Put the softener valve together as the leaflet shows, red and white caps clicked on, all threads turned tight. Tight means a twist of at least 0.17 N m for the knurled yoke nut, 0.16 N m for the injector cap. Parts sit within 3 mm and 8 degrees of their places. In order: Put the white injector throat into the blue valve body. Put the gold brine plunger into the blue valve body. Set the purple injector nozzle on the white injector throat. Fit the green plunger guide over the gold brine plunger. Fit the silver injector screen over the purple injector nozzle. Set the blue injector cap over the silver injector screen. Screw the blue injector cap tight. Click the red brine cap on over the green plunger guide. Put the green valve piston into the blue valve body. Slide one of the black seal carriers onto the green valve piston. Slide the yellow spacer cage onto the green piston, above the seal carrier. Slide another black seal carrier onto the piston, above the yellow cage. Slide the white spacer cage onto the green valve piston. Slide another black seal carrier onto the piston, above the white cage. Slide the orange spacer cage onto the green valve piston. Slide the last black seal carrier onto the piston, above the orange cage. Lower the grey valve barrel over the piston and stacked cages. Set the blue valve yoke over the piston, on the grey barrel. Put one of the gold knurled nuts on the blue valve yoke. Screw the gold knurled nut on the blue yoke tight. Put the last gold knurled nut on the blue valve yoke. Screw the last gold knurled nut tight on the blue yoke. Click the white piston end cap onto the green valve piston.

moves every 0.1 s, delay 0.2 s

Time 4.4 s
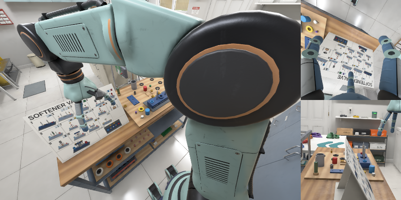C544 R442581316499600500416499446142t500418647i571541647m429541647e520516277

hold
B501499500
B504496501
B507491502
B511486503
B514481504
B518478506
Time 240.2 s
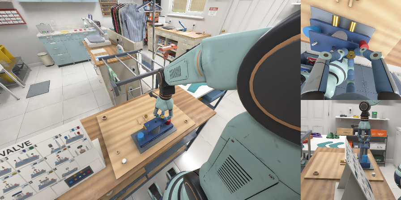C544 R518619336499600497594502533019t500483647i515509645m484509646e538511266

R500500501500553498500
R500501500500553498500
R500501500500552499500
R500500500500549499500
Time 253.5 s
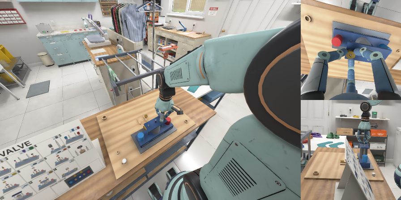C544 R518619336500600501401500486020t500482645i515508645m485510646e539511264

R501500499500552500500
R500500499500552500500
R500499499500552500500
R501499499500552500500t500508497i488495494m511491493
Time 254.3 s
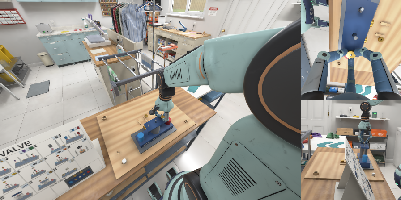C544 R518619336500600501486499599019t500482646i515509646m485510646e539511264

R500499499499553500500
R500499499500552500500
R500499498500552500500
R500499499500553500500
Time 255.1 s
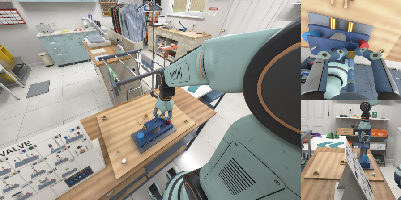C544 R519619336499600500599501513019t500482646i515509646m485509646e539511264

R499499499500552500500
R500499499500553500500
R500499499500549500500
R500499499500530500500
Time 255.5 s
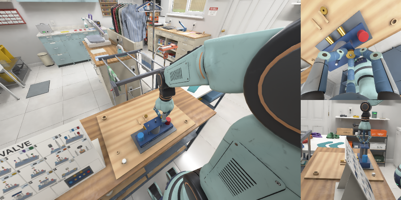C544 R518619336499600500585501447019t500482646i515509646m485509646e539511264

R500499500500511500500
hold
hold
hold
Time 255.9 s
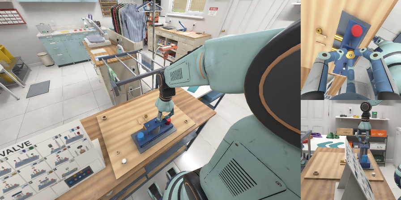C544 R519619336499600501542501409019t500481646i515509645m485509646e539511264

hold
hold
R500498499
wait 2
Rt500507497i491497496m508494496
R500498500500497500500t500502499i497499499m503498499
R500498500500479500500t500499500i501501500m499501500
R499499500500460500500t500497500i502501500m498501500
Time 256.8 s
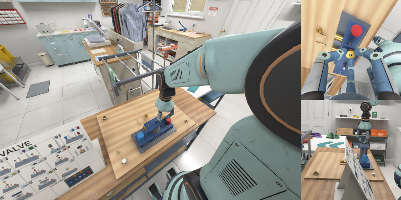C544 R519619336499600501543501410020t500481646i515509645m485509646e539511264

R499499500500451500500
R500500500500448500500t500499500
R500500500500447500500
R500500500500447500500
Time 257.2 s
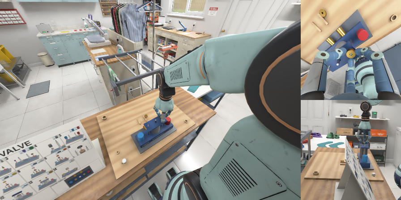C544 R518619336499600500586501449025t500478646i517511646m483510646e539511264

R500500500500448500500i500499499
R500500500500449500500
R500500500500448500500
R500500500500447500500
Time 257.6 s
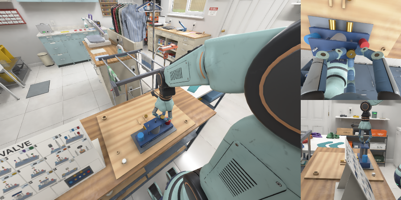C544 R518619336499600500597501525026t500478646i518511646m483510646e539511264

R500501500500448500500
R500501500500448500500
R500501500500448500500
R500501500500448500500
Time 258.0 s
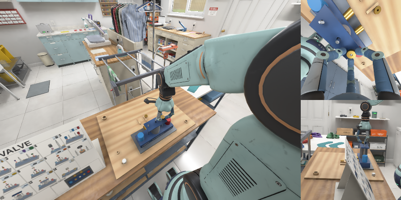C544 R518619336499600500551500586026t500478646i518511645m483510646e539511264

R500501500500448500500
R500501500500448500500
R500501500500448500500
R500500499500452500500
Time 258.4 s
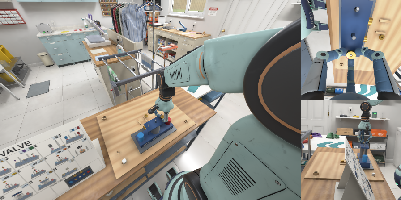C544 R518619336499600500485499599026t500478646i518510645m482510646e539511264

R500500499500469500500
hold
Rm501500499
Rt500504500i499499501m500501500
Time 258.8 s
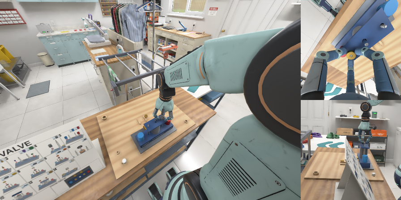C544 R518619336499600500428499570026t500478646i518510645m482510646e539511264

hold
Rt500504500i498499501m499501500
Rt500504500i497498500
Rt500500501i496498500
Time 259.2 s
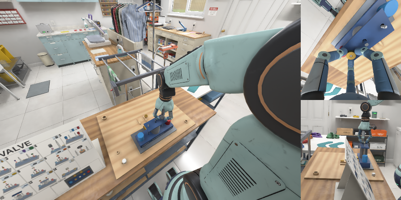C544 R518620336499600500428499569023t500482646i517510646m481511646e539511264

Rt500503499i497498499m503498499
Rt500510495i488493493m513492494
Rt500514493i484491491m516491492
Rt500515492i482490489m517490490
Rt500515492i481489488m518490490
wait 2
R500500501500521500500m517489490
R500500501500543500500
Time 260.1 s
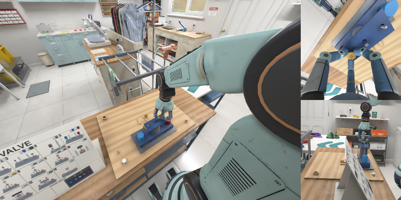C544 R518620336499600500428499569018t500484646i514508646m484510645e539511264

R500499500500552500500t500516491i480489487m518488489
R500499500500553500500t500518490i477488485m520487487
R501500500500553500500t500520489i475486483m523485485
R501499500500553500500t500521488i473485481m524485484
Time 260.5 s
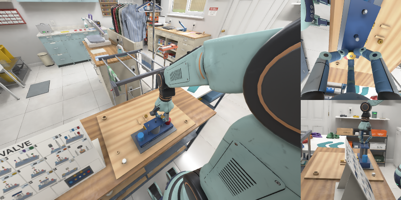C544 R518620336499600500480499598018t500484646i515508646m484510645e539511264

R501499500500553500500
R501499500500553500500i473486481
R501499500500553500500
R501499499500551500500
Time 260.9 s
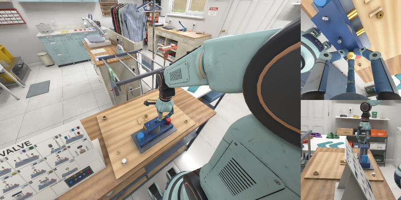C544 R518620336499600501556500583018t500484646i515507646m485510645e539511265

R501499499500540500500
R501499499500528500500i472487481m522483485
R501499499500522500500
R501499499500521500500
